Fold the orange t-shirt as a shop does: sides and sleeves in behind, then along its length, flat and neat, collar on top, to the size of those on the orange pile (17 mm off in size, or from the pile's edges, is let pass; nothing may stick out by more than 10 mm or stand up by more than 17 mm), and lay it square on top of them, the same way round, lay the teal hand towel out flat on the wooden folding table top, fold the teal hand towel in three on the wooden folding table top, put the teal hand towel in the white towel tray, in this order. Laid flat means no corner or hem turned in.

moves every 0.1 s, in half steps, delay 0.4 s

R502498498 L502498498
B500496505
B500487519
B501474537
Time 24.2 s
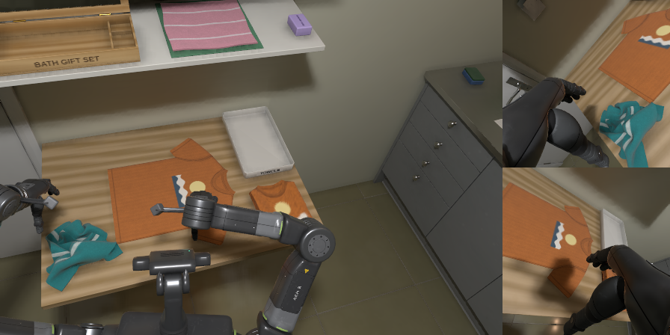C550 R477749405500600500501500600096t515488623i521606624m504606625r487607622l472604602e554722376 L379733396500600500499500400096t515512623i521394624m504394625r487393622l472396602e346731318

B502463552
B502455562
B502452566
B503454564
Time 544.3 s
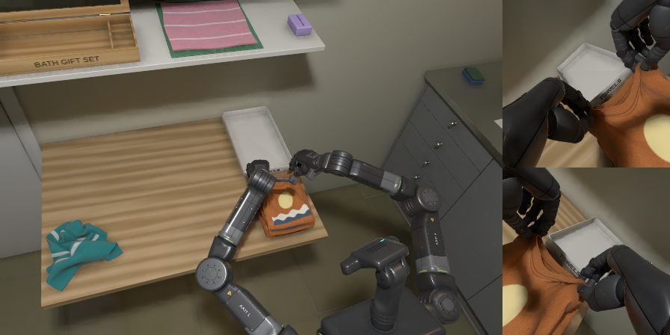C550 R560780478483598509441483579000t517544622i523557625m504556624r488552621l473554609e658756435 L529781468506598518503518402000t517454621i522441626m505444625r487449622l472447609e493769371

R499510506505500503500 L499510506504500499500
R499512504505500503500 L499512506506500501500
R499514504505500503500 L499512506
R498516502503500503500 L499512506504500501500
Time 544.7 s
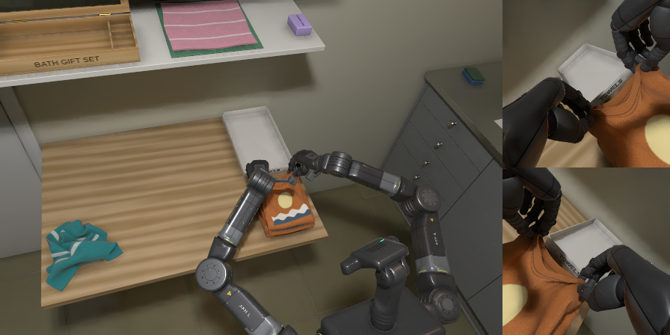C550 R560782480482598511441481578000t517544622i523557625m504556624r488552621l473554609e658758436 L529782469506598519503519402000t517454621i522441626m505444625r487449622l472447609e493770371

R499516504503500503500 L499512506504500499500
R498514502503500503500 L499514504504500499500
R500516502 L498514502504500499500
R500516500502500502500 L500514502504500501500
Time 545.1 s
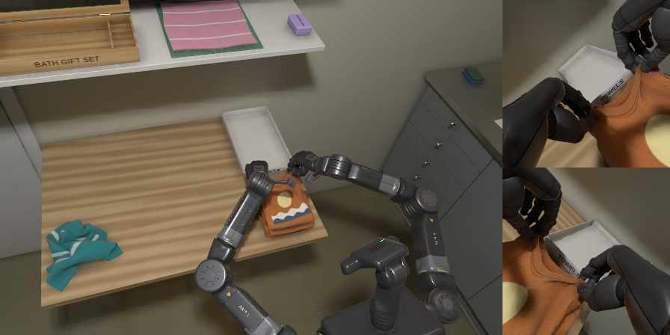C550 R559785481480597514441477577000t517544622i523557626m504556624r488552621l473554609e659759436 L528784470506597522503522403000t517454621i522441626m505444625r487449622l472447609e492772371

R500516498 L500514502
R502512498502500502500 L502514500
R502510500 L502512498
R502510500 L502508498
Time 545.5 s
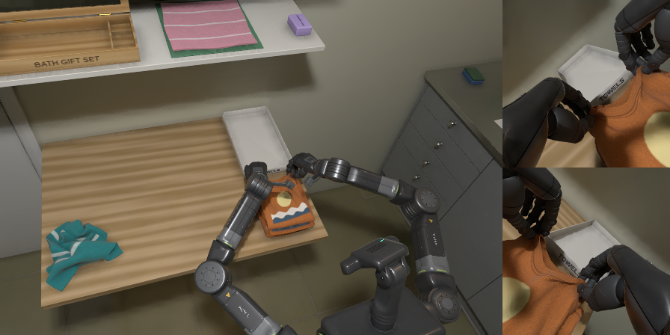C550 R559788482478597515441475577000t517544622i523557626m504556624r488552621l473554609e660762437 L528787472506597524503524403000t517454621i522441626m505444625r487449622l472447609e492774370

R500508498 L500506498502500500500
R502504498
hold
R502498498
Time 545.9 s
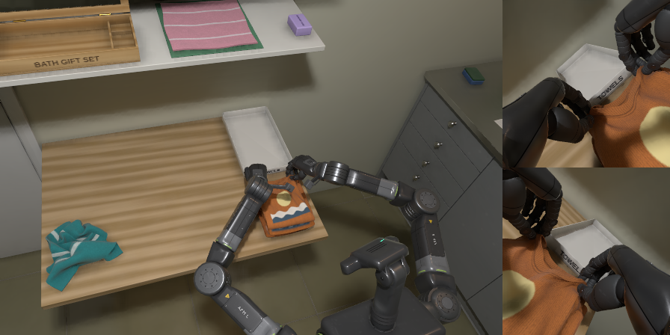C550 R559791482478596516442474577000t517544622i523557626m504556624r488552621l473554609e660763437 L528790472506596526503525403000t517454621i522441626m505444625r487449622l472447609e492776370

L502498498
hold
Rt500518492i497485494m500495498 Lt501486493i499516494m500506497
R503496495t500513495i497488496m500496499 L503498495t500490496i499513495m500505498
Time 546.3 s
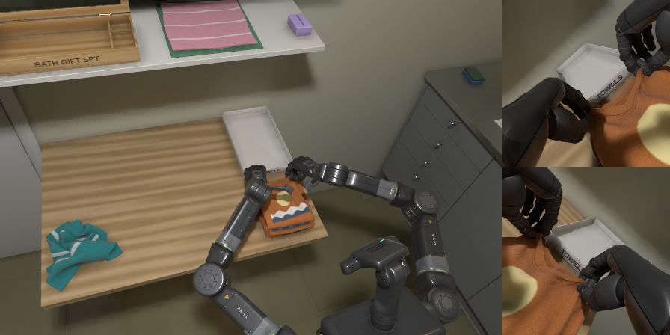C550 R559793482478596516442474577000t517544622i523557626m504556624r488552621l473554609e661764437 L528791472506596526503526404000t517454621i522441626m505444625r487449622l472447609e491777369

R507496492t501521490i497483494m500494498 L503498493t501482491i498518493m500507497
R507496492500502498500t502523488i498482492m500493497l500499500 L502498491t501480490m500508496
R505496495t502524488i498481492r500499500 L503496493i498519492
R503498495m501493497 L503496495498502500500
Rt502522489i499483493m501494497 Lt502482491i500518493m500507497
R502498500t502511496i502489496m501497499r500503500l500503500 L502498500t501493497i501512496m500504499r500498500l500497500
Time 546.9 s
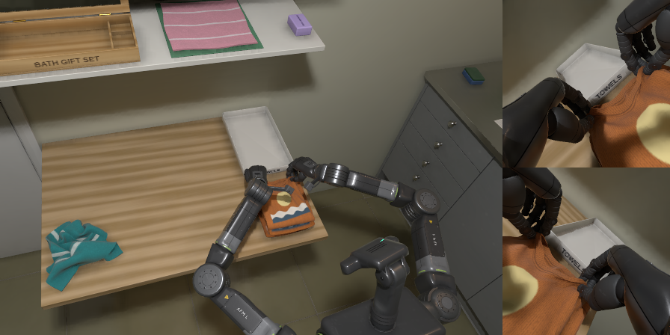C550 R559792481478596516442474577000t516543622i521557626m504555624r488552621l472554609e661764437 L528792472506596526503526404000t517454621i521441626m504444625r487449622l472447609e491777369

R500496502t500496501i502498499m500502501r500508500l500507500 L500498502t499507502i500503499m500498500r500493500l501495500
R498496502t499491502i501501500m500504501r500508500 L501498504t498511503i499500499m501497500l500493500
R497496503t499488502i500504500m500506501r500508500l500507500 L501496504t497514503i499497499m501494500r500492500l500494500
R497496503t499490501i500505500m500505500l500505500 L501496504m500496501l500494500
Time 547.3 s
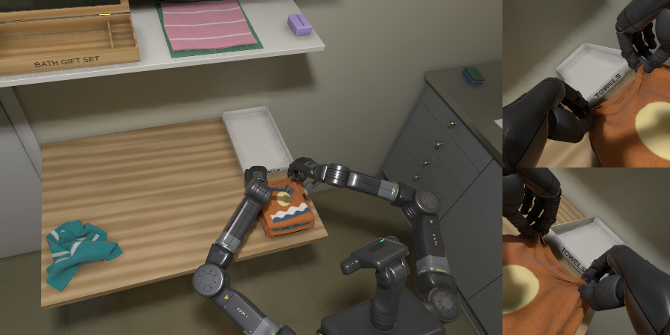C550 R560792481479596516442474577000t515543622i519558626m504555624r488551621l472553609e661764437 L528792471506597525502525403000t517454621i522441626m504444625r487449622l472447609e491777369

R498496502i500504500m500504500r500504500l500505500 L501496504t500506500i500495500m500496500r500495500l500494500
R498496502t500498500i500503500 L501496504l500496500
R498496502t500497500i500503500m500503500r500504500l500504500 L501496504t500503500i500497500m500496500r500496500l500496500
R498496502r500503500
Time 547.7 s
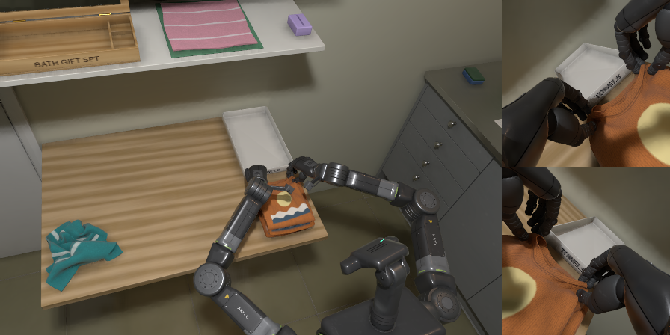C550 R559792482479596516442474577011t515534624i521560626m504560626r488560621l472561609e661764437 L528792472506597525502525403011t515466624i521440625m504440625r487440622l472439609e491777370

R500496502t500496500i500504500m500504500r500504500l500504500 L502496502t500503500i500497500m500496500r500497500l500497500
R500496500i500503500 L502494502m500498500
R500494500t500497500i500503500m500503500r500503500l500503500 Lt500503500i500497500m500498500r500497500l500497500
R500494498 L502494500
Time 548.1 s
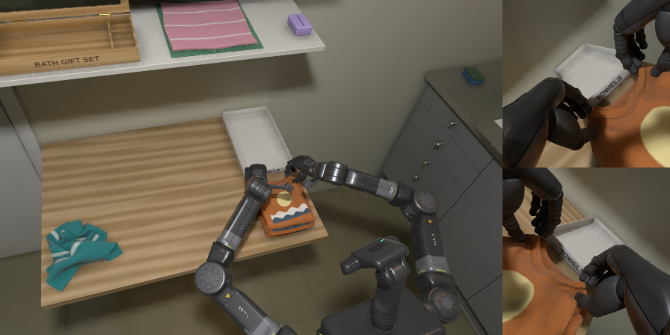C550 R559792483479596516442474577019t515530624i521564626m504564625r488565621l472566609e660764437 L528791473506597525503525403020t515470624i521436625m504436625r487435622l472433609e492777370

R500492498498500500500 L500492498i500498500m500498500
R500490498498500498500i500501500 L500490498498500498500
R502486500498500498500t500499500m500501500l500501500 L500488498t500501500l500499500
R502484500498500498500 L502486500496500499500
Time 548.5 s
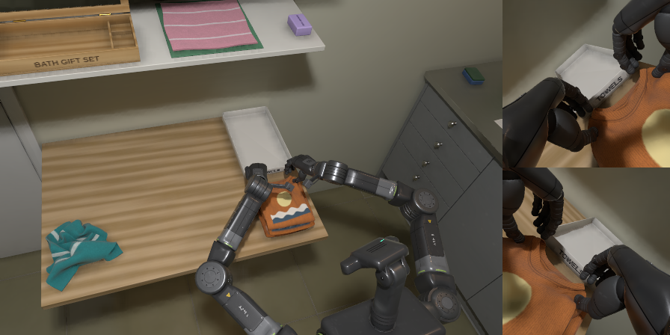C550 R559791483479596516442474577026t515526624i521567626m504568625r488568621l472570609e660764437 L528791474506597525502525403026t515473624i521433625m504433625r487432622l472430609e493777371

R504480499498500498500t500498500i500501500m500501500r500501500l500501500 L502482498t500501500i500499500m500499500r500499500
R502478498497500497500 L500480498496500501500
R502476498i500501500m500501500r500501500l500501500 L500478498496500501500t500501500l500499500
R502474498498500498500 L500476498
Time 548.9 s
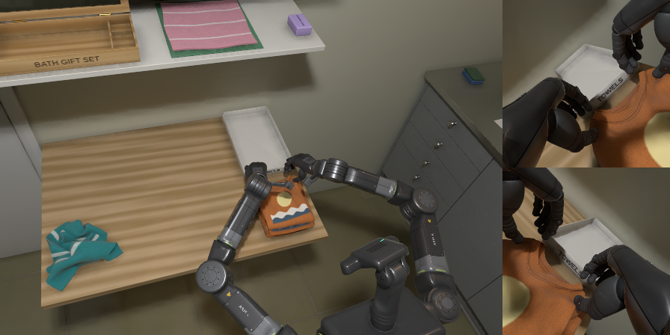C550 R559790483479597515442476578028t515526624i521568626m504569625r487569621l472571609e659763437 L528789474507597524503524403028t515475624i521431625m504431625r487431622l472429609e493776371

R502478500498500498500 L502480498498500500500
hold
R502494498
hold
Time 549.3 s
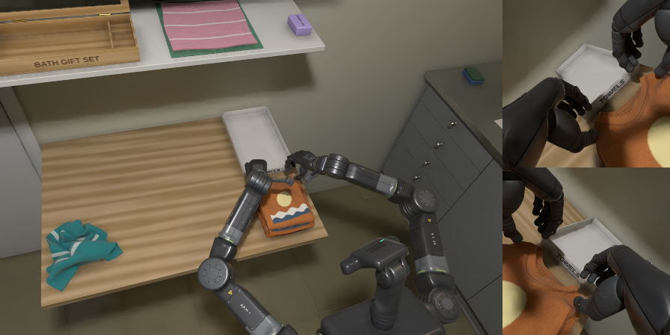C550 R559786483481597513442478578031t514524624i521569626m504570625r487570621l472572609e657760436 L528786474507597522502521402030t515475624i521431625m504430625r487430622l472428609e494774373

hold
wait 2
R510490498498500502500 L490490492499498496500
R518484498495502503500 L481482486497498495500
R526476498493502506500 L471474480496496493500e489486486
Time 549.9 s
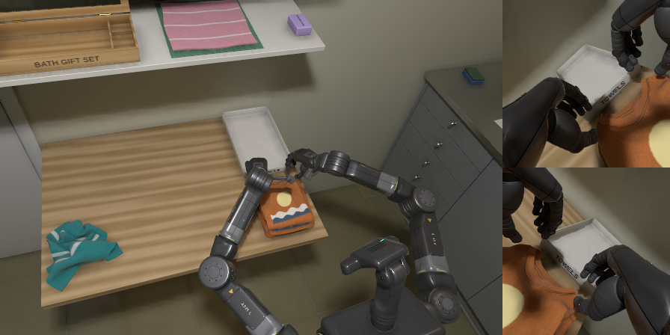C550 R559784483482598512441480578031t514524624i521570626m504570625r487570621l472572609e657759436 L528784474506598521503521402030t514476624i521431625m504430625r487430622l472428609e495772373

R530474496491502506500 L470472476496496491500
R534474495489504506500 L465472473496496489500
R535476490487504507500 L465476469496496489500
R537480490487504507500 L462480465496496489500
R538486486488504509500 L463484461496496489500
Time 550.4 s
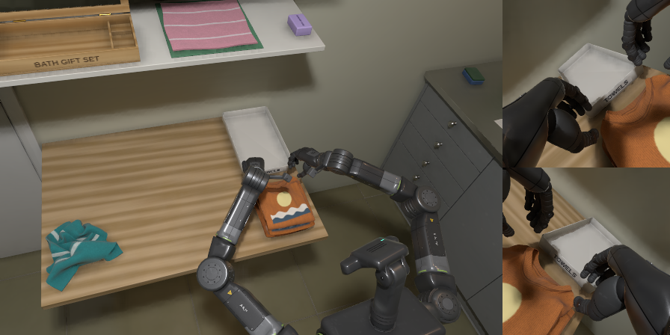C550 R561782483480598509442481579031t514524624i521570626m504570625r487570621l472572609e659759436 L525782472509598519504519402030t514476624i521431625m504430625r487430622l472428609e493771372

R539492483490504508500 L464490457496496489500
R539496479492504510500 L467496454497494488500
R540498477494504510500 L469498451500494490500
R540500475494506510500 L471500449502494489500
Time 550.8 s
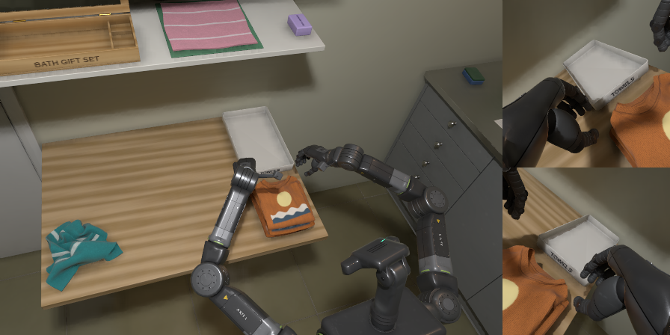C550 R568778482476597502445484582031t514524624i521570626m504570625r487570621l472572609e665758435 L518777466516597517509516402030t514476624i521431625m504430625r487430622l472428609e489770367

R539500473496506509500 L472500447502494489500
R536502470496506509500 L474502444502494489500
R536502468496504509500 L478502443502496491500e472510447
R534504468493504508500 L480504445500496492500e474508446
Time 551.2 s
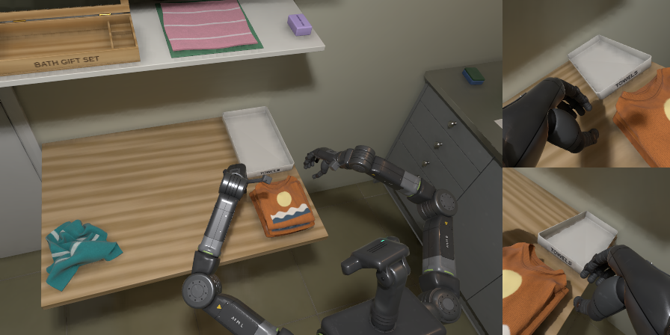C550 R575777478469595498449486585031t514524624i521570626m504570625r487570621l472572609e674760434 L512777458523596517513514402030t514476624i521431625m504430625r487430622l472428609e484772359

R532506470493504508500e540506485 L483504448500496492500
R529506471495504507500e534508487 L486504452500496492500
R525504472497502507500e530508487 L490504455501496494500
R519506475497502505500e523512491 L492504463501498496500
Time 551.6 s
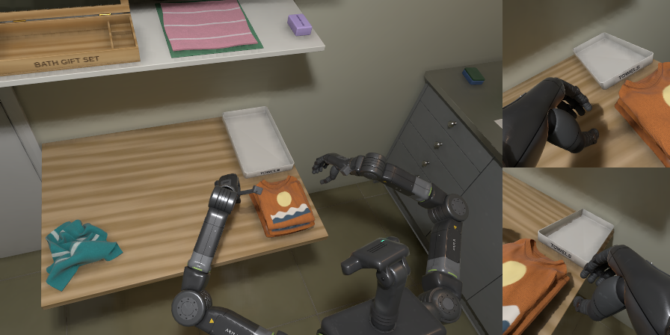C550 R582777473463593496453485587031t514524624i521570626m504570625r487570621l472572609e684762432 L507777447528594519518514403030t514476624i521431625m504430625r487430622l472428609e478775349

R513502485e515504493 L497502476
L498500490500500498500
hold
hold
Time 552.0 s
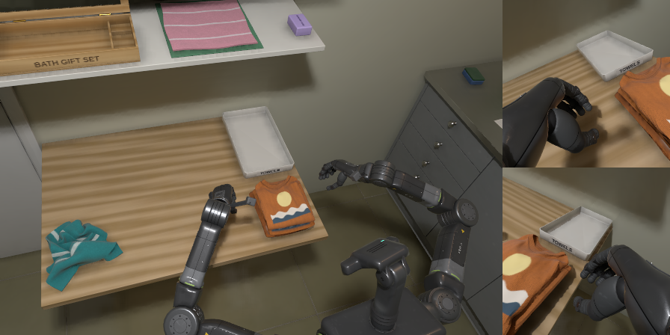C550 R587778468459591495456485589031t514524624i521570626m504570625r487570621l472572609e691764429 L504778439532592520521514403030t514476624i521431625m504430625r487430622l472428609e474777339

L502498500
R502498498
hold
L503496497
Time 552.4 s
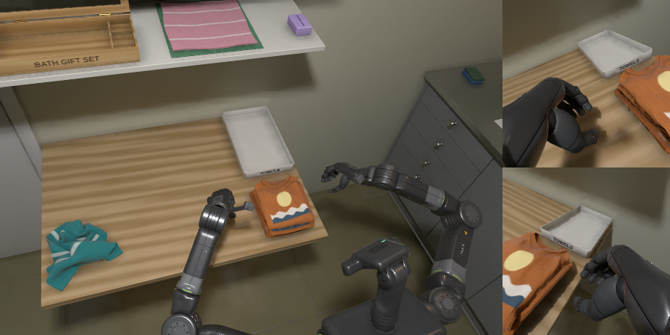C550 R589779466458590494457486589031t514524624i521570626m504570625r487570621l472572609e693765428 L503779435534592521522514403030t514476624i521431625m504430625r487430622l472428609e473777335

hold
L502496500
hold
hold
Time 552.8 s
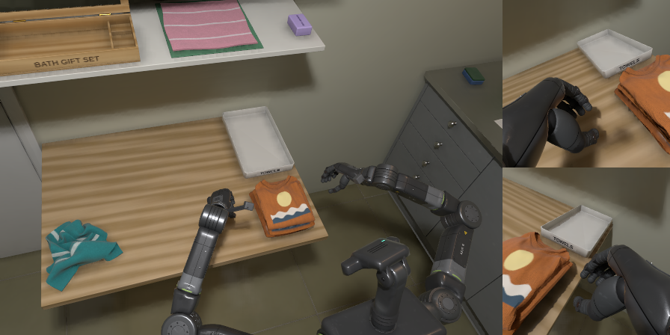C550 R589779466458590494457486589031t514524624i521570626m504570625r487570621l472572609e693765428 L503779435534592521522514403030t514476624i521431625m504430625r487430622l472428609e473777335

hold
R500502500498502500500t501498500i500502500m500502500r500502500l500502500
R497508503496506499500t501497500i500503500r500503500l500503500
R495512505494508499500t500495500i500505500m500505500r500505500l500505500
R493514504494508499500t500498500i500502500m500502500r500502500l500502500
R491518504494508499500t500494500i500506500m500506500r500506500l501506500
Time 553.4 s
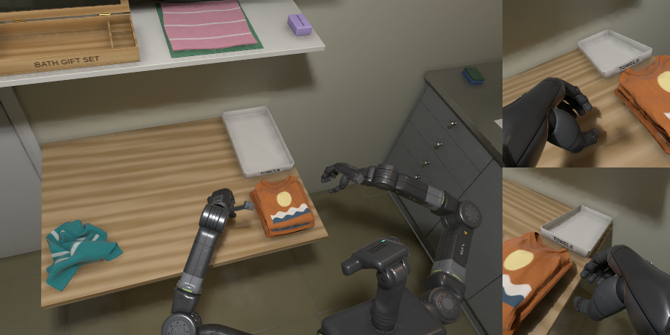C550 R589779466458590494457486589031t514524624i521570626m504570625r487570621l472572609e693765428 L504779435534592521522514403030t514476624i521431625m504430625r487430622l472428609e473777336

R489520504493510497500t500498500i500502500m500502500r500502500l501502500
R489520506493510497500t500493500i500507500m500507500r500507500l501505500
R489520504494510499500t500498500i500501500m500502500r500502500l500501500
R486520503492510500500t500493500i500506500m500506500r500506500l500507500
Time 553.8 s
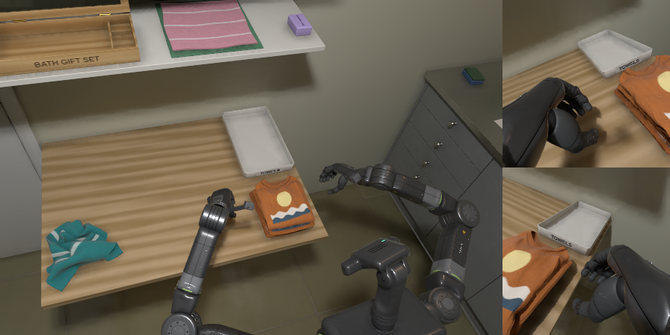C550 R588781467458590493460489591039t515520624i521574626m504574625r487574621l472576609e692765429 L503779435534592521522514403030t514476624i521431625m504430625r487430622l472428609e473777336

R484522503494510499500t500498500i500501500m500501500r500501500l500503500
R484520503496508499500t500493500i500507500m500506500r500506500l500507500
R484522503496506499500t500498500i500502500m500502500r500502500l500501500
R484520503496506499500t500494500i500506500m500506500r500507500l500504499
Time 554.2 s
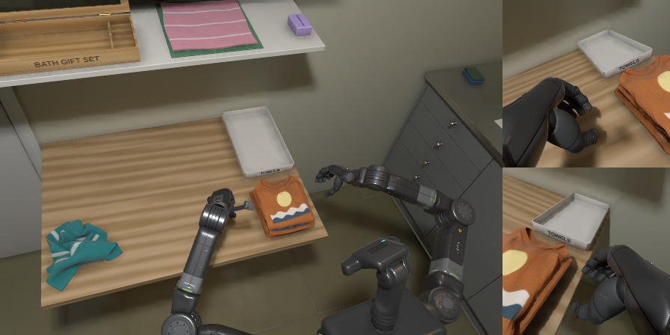C550 R585786468459591491466494594050t515515624i521579626m504580626r487580621l473581609e689766430 L503779435534592521522514403030t514476624i521431625m504430625r487430622l472428609e473777336

R482518502496506499500t500498500i500502500m500502500r500502500l500501500
R482516502498506498500t500495500i500505500m500505500r500505500l500502500
R484514501498504498500t500498500i500502500m500502500r500502500l500502500
R485512499498504498500t500496500i500503500m500503500r500503500l500503499
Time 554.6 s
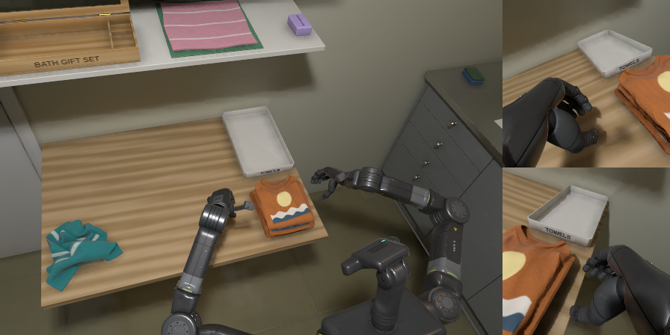C550 R582790469459590490471498596060t515509624i521585626m504584626r487585622l473588609e685767432 L503779435534592521522514403030t514476624i521431625m504430625r487430622l472428609e473777336

R489510498t500498500
R494506499498502500500
hold
hold
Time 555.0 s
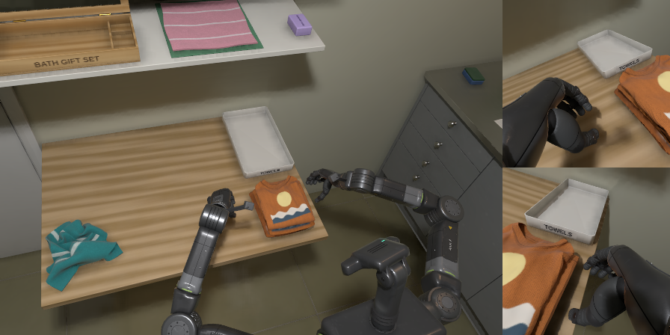C550 R578794469459591489475501597069t515505624i521589626m504589626r487590622l472590609e681767433 L503779435534592521522514403030t514476624i521431625m504430625r487430622l472428609e473777336

hold
hold
hold
R504498499
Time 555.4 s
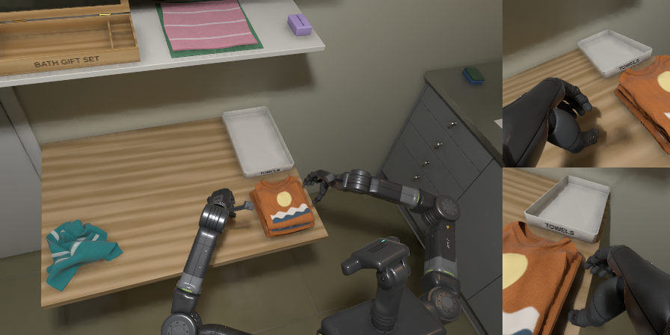C550 R577796469459591488476502597072t515503624i521590626m504590626r487591622l472593608e679768434 L503779435534592521522514403030t514476624i521431625m504430625r487430622l472428609e473777336

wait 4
R498496498
R495496497
R493496495
R495498495
R495498495
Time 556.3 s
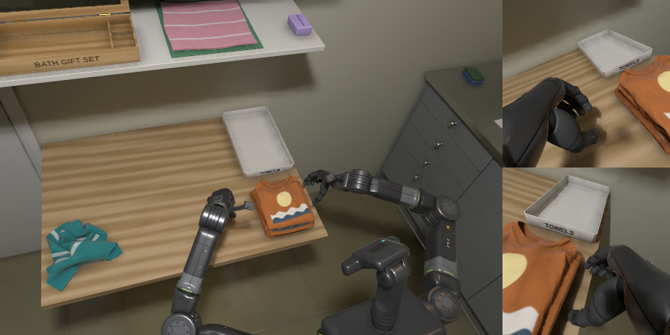C550 R577796469459591488476502597072t515503624i521590626m504590626r487591622l472593608e679768434 L503779435534592521522514403030t514476624i521431625m504430625r487430622l472428609e473777336

R493498495
R493498495
R493498497
R493498497
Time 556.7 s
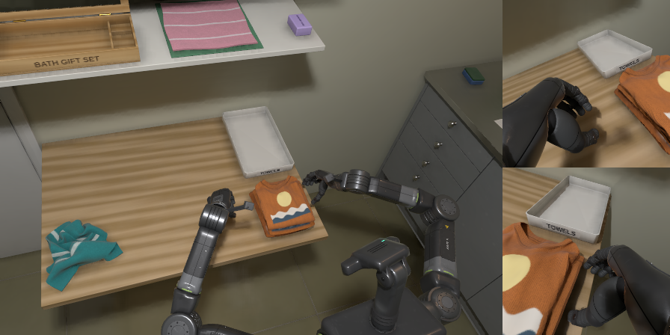C550 R576796469459591488476502597072t515503624i521590626m504590626r487591622l472593608e678768434 L503779435534592521522514403030t514476624i521431625m504430625r487430622l472428609e473777336

R493498495
R495498495
R495498495
R495498495
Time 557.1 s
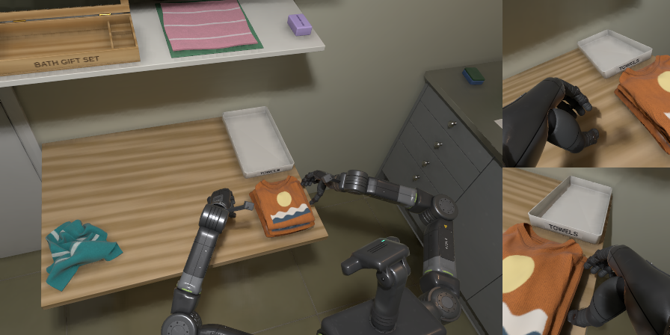C550 R574796468459591488476502597072t515503624i521590626m504590626r487591622l472593608e677768435 L503779435534592521522514403030t514476624i521431625m504430625r487430622l472428609e473777336

R493498495
R493496495
R493496495
hold
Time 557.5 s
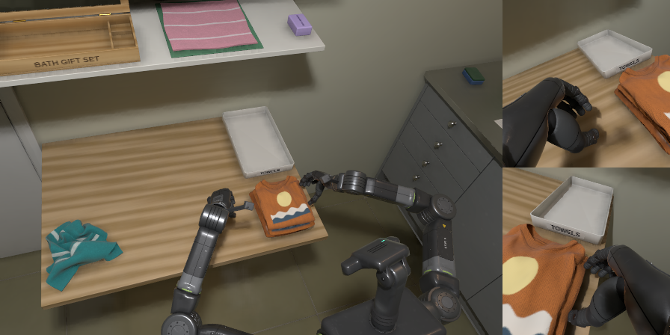C550 R573796468459591488476502597072t515503624i521590626m504590626r487591622l472593608e675767435 L503779435534592521522514403030t514476624i521431625m504430625r487430622l472428609e473777336

R500498498
hold
hold
R506498501
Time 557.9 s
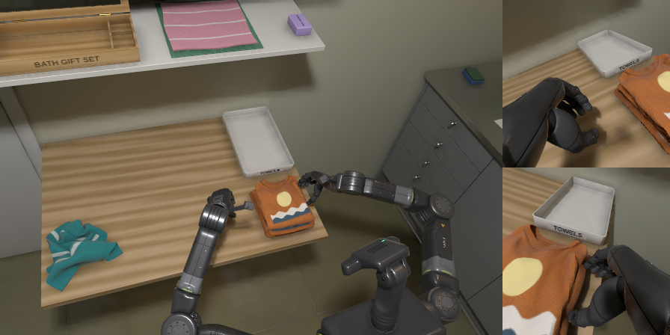C550 R571796467459591488476502597072t515503624i521590626m504590626r487591622l472593608e674767435 L503779435534592521522514403030t514476624i521431625m504430625r487430622l472428609e473777336

R513498501
R517498502
R519498504
R522498506502500500500
R522498506
R522496506
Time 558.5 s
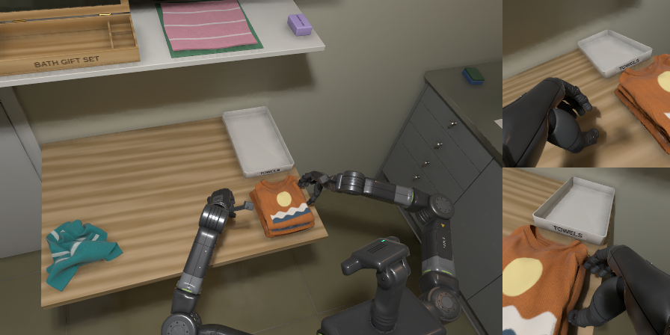C550 R572796468459591488476502597072t515503624i521590626m504590626r487591622l472593608e675767435 L503779435534592521522514403030t514476624i521431625m504430625r487430622l472428609e473777336

R522494506
R522490506
R521488504
R517484502
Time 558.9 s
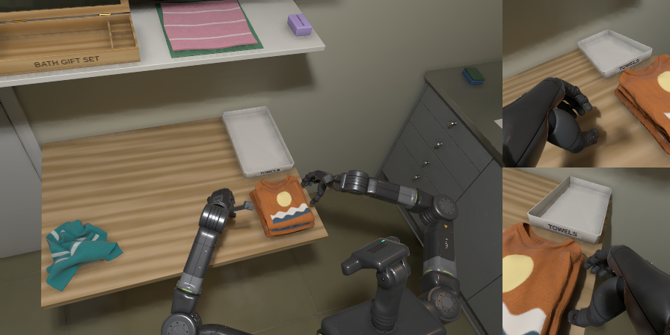C550 R575796469459591489476501597072t515503624i521590626m504590626r487591622l472593608e678768434 L503779435534592521522514403030t514476624i521431625m504430625r487430622l472428609e473777336

R517484502e509490496
R513484503
R513486501
R506490501
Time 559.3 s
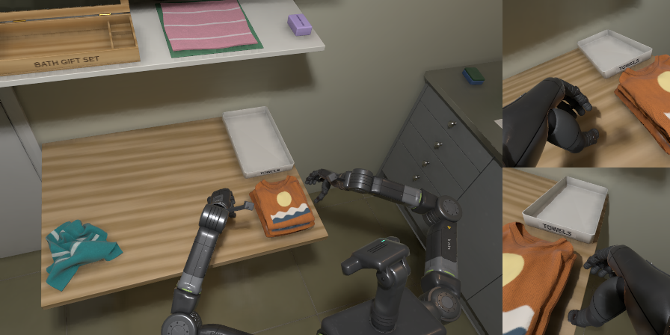C550 R579795470459591489476501597072t515503624i521590626m504590626r487591622l472593608e681768434 L503779435534592521522514403030t514476624i521431625m504430625r487430622l472428609e473777336

R504494499
hold
hold
Ri500501500
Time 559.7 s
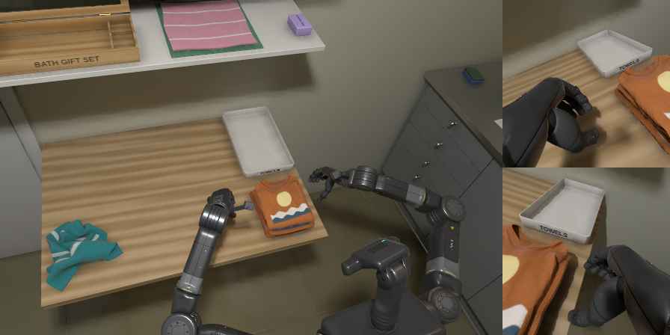C550 R581792471459591489476501597072t515503624i521590626m504590626r487591622l472593608e683766433 L503779435534592521522514403030t514476624i521431625m504430625r487430622l472428609e473777336

Rt500496500i498505500m500488497r500493499l500499500
Rt500491500i496510499m501465481r500475492l502481503
Rt500487499i495512498m502458462r502455470l506455491
Rt500489499i496510498m502470459r503459451l507449465
Rr503478459l503470453
Rl501493466
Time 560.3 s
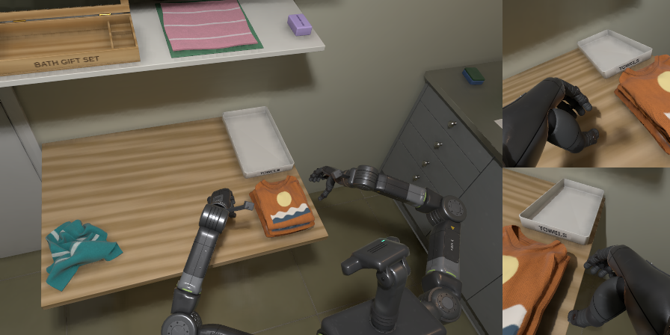C550 R582792471459591489476501597072t515502624i521592626m504587625r487589621l472592608e683766433 L503779435534592521522514403030t514476624i521431625m504430625r487430622l472428609e473777336

Rm500499494l499503486
Rm500500495r500501496l501500495
R502500500498500502500t500504501i500499500l501500497
R500500500499498504500t500509503i500494502m500500498r500500497l501500497
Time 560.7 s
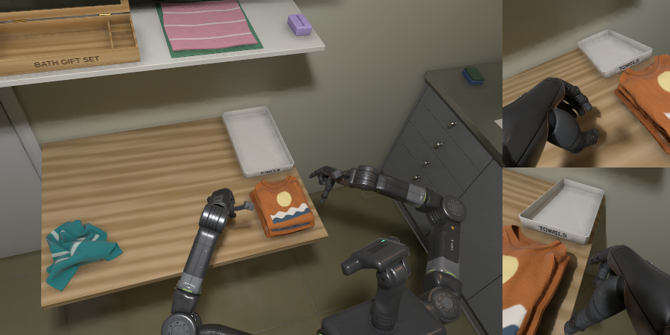C550 R582792471459591489476501597072t514488623i515606624m506544581r490540575l479537576e683766433 L503779435534592521522514403030t514476624i521431625m504430625r487430622l472428609e473777336

R498500500497498507500t501504501i500498501r500500499l500500499
R498500500498498509500t501503501i500494502
R498502502498498511500t500509502i500487503m500500499r500500499l500500499
R497502503499498513500t500501499i500499500m500500501r499500500l500501500
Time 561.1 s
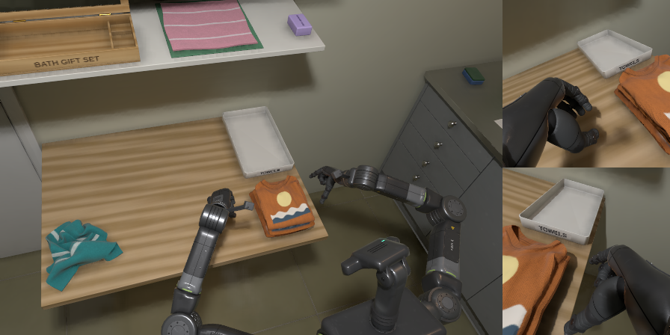C550 R582792471459591489476501597071t514489623i515605624m506543575r490540567l479539561e683766433 L503779435534592521522514403030t514476624i521431625m504430625r487430622l472428609e473777336

R496502501497498515500t500501499i500500499m500500501r499500500
R494504501497498515500i500501498r500500501
R497504503497498515500t500503499i500497499
R497504503497498515500t500505500i500496500l500499500
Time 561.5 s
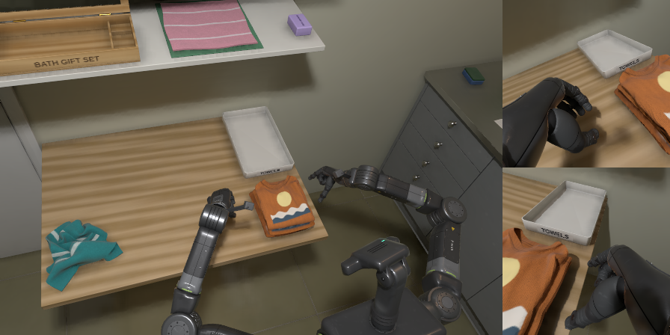C550 R581792471455588487475502597059t515496625i515597626m506543574r490540566l479539560e684768432 L503779435534592521522514403030t514476624i521431625m504430625r487430622l472428609e473777336

R497504503495498515500t500505500i500494500
R495504503495498515500t500505501i500494501m500500499r500500499
R495504503495498515500t500513500i500487500m500500497r500500497l501500498
R495504503497498515500t500504500i500496500m501500500r500500499l501500500
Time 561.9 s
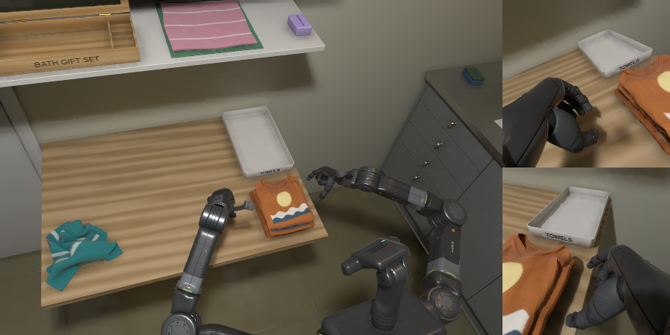C550 R579793472447583484473501596056t515498624i515595625m506543575r490540566l479540560e686771432 L503779435534592521522514403030t514476624i521431625m504430625r487430622l472428609e473777336

R494504501497498515500t500502500i500497500m500500501r500500501
R494504501497498515500t500499500i500498500
R494504501495498515500t500509499i500489499m500500499r500500499l500501499
R497504503497498515500t500503500i500497500m500501500r500501500l500501500
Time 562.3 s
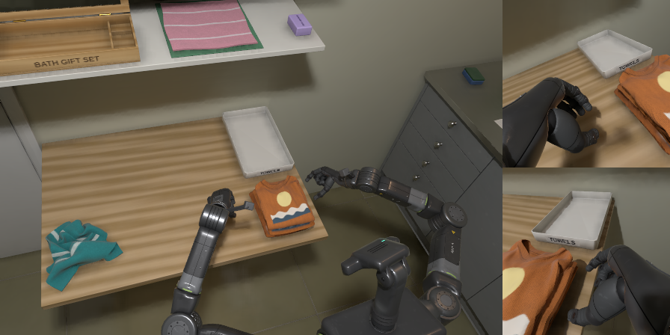C550 R578794473439577481472501596043t515507625i515586626m506543573r490540565l478539559e688775432 L503779435534592521522514403030t514476624i521431625m504430625r487430622l472428609e473777336

R497504503497498513500t500504500i500499500m500500501r500500501
R496502501498498511500t500503500i500496500m499500500r499500500
R496502501498500511500t500512499i501486498m500500497r500500497l500500498
R496500501498500511500t500503500i500499500m501500500r500500499l500499500
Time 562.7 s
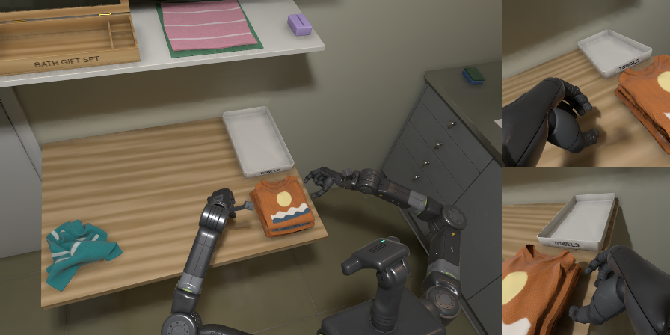C550 R576795473432570478470501596035t515511625i515579625m506543574r490540566l479539559e689778431 L504779435534592521522514403030t514476624i521431625m504430625r487430622l472428609e473777336

R498502500m500500501r500500501
Rm500500502r500500502
hold
hold
